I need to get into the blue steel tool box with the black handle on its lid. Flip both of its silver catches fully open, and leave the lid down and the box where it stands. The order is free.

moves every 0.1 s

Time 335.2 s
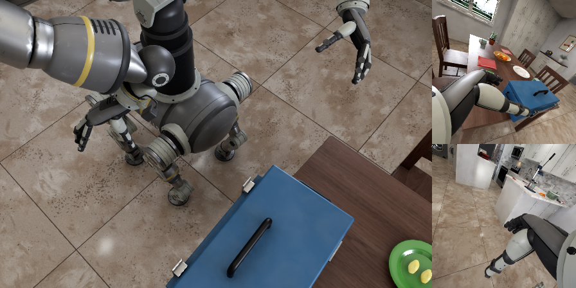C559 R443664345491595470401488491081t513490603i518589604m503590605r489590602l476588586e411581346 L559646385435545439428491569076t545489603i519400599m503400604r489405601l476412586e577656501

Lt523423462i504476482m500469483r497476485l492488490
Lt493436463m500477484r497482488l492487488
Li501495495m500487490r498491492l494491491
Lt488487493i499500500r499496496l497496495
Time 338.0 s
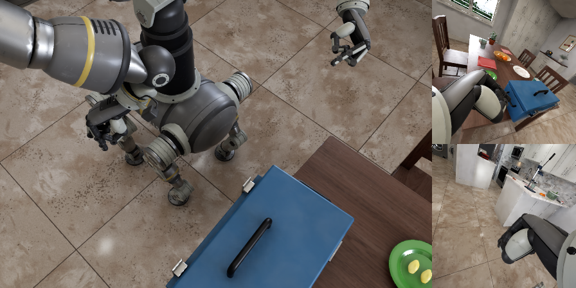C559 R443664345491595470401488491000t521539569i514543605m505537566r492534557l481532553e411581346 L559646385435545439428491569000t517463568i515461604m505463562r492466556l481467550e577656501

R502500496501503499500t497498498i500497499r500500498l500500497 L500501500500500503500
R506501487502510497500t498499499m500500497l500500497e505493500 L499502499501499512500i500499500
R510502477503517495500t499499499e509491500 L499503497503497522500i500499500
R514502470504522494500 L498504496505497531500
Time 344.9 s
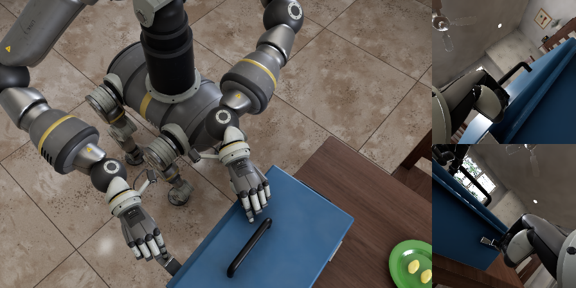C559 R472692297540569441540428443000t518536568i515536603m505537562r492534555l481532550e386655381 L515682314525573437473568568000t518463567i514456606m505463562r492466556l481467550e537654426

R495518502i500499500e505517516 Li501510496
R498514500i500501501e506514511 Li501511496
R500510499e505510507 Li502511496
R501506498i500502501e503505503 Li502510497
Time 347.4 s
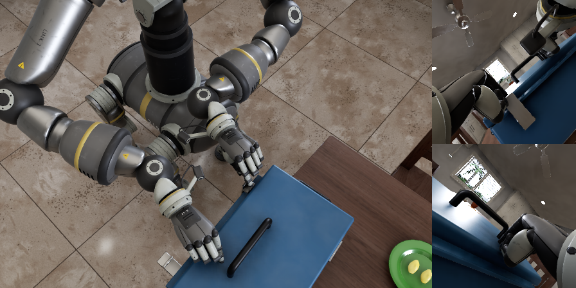C559 R500681294541573445544432442000t518537568i514542605m505537562r492534555l481532550e400650362 L515682334541569440461572557000t518463567i514456606m505463562r492466556l481467550e539662435

L495509502i500503499
Ri500498499 L494510504i501507498
L492510505i502511497
L490511506i503517496
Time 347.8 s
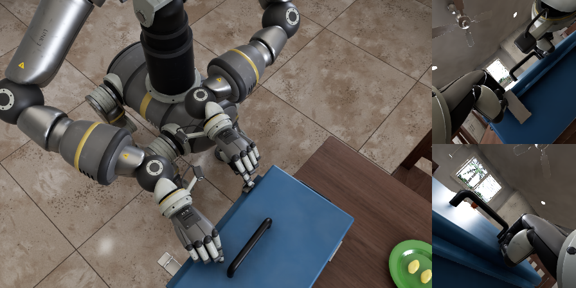C559 R500681294541573445544432442000t518537568i514542605m505537562r492534555l481532550e400650362 L514684336541569440461573556000t518463567i512445608m505463562r492466556l481467550e538664436

Ri501497499 L487514508e491511506
L490513507i501508497e489513509
L490515507i500504498
R501513499 L491516506i500501500
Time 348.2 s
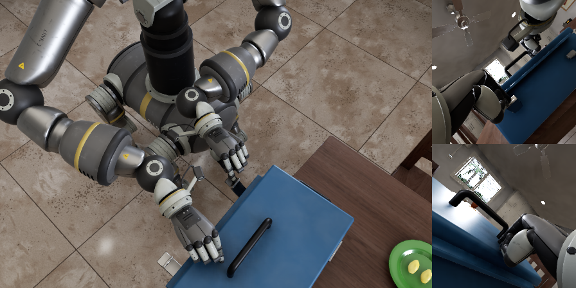C559 R500681294541573445544432442000t518537568i515541605m505537562r492534555l481532550e400650361 L508690340540569441461572557000t517464568i515464603m505463562r492466556l481467550e534669439

Ri500497499 L494517503t500499500i499497501e489510508
L497517501i499495502e488512509
L499513500e492507506
Ri500498499 L500509499i500499500
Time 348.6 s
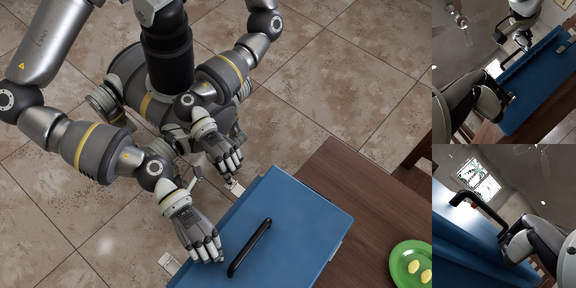C559 R500681294541573445544432442000t518537568i514541605m505537562r492534555l481532550e400650361 L506696342541569440461572557000t517463568i514460604m505463562r492466556l481467550e530673442

Li500499500
Li500501500
hold
hold
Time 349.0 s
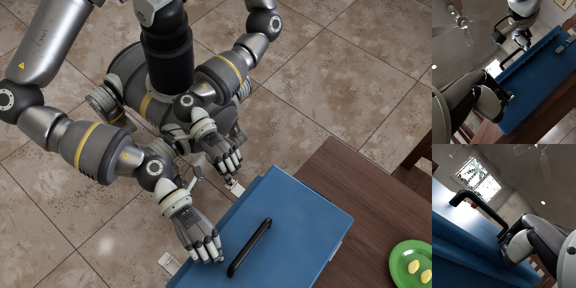C559 R500681294541573445544432442000t518537568i514541605m505537562r492534555l481532550e400650362 L505697342540569440461572557000t518463568i514457605m505463562r492466556l481467550e529673442

R499502500 L500494500
R495490502 L498484502
R488477505499501499500 L494474504498500499500i500502499
R479468509495502497500i500499500e477473503 L490468508496500497500i500501500
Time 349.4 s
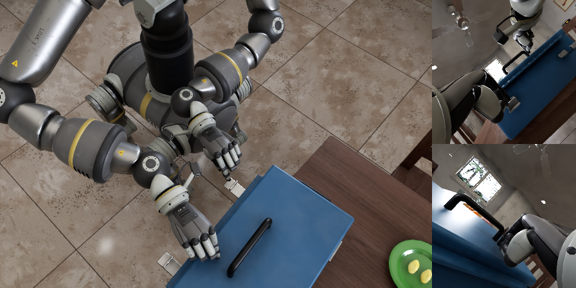C559 R497676295541573445544432441000t518536568i515538604m505537562r492534555l481532550e396645361 L504691343541569440461573557000t518463568i514460605m505463562r492466556l481467550e530673442

R471476511495501496500i500501500e474469506 L490470509496500497500
R468488510496500497500e473480515 L492476506497500498500
R466494511496501497500i500502501e472504532 L493478505497500498500e502497495
R458495514495502496500i500501501e470521551 L493475506496500497500e502496495
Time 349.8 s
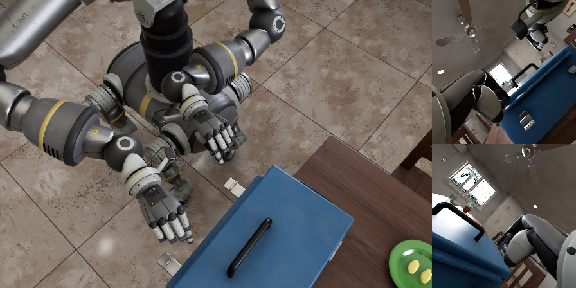C559 R484668300544567440539426446000t518537568i515539604m505537562r492534555l481532550e384638368 L500678346543564436464577553000t518463568i514460605m505463562r492466556l481467550e531672441

R453496516494502496500 L493475506495500497500e501496496
R458499515494502496500i499500500 L494481505495500497500e500497496
R469502512495501497500i500501500 L496488503496500497500
R484502506 L499495501
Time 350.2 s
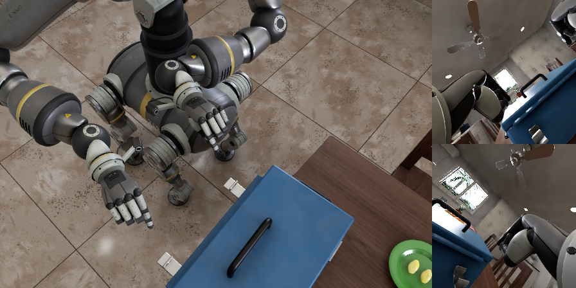C559 R466667306546559433534419452000t518537568i515539604m505537562r492534555l481532550e376648393 L498669348546557432468582547000t518463568i514460605m505463562r492466556l481467550e532671440

Ri500501500
Ri499500500
Ri500501500
L500500500
R500501500
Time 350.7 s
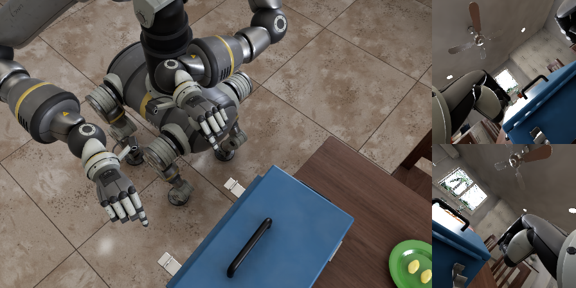C559 R465667307546559433533419452000t518537568i515540604m505537562r492534555l481532550e376649395 L498668348547556432468583547000t518463568i514460605m505463562r492466556l481467550e532671440

hold
R500501499
Ri499500501
R501501500
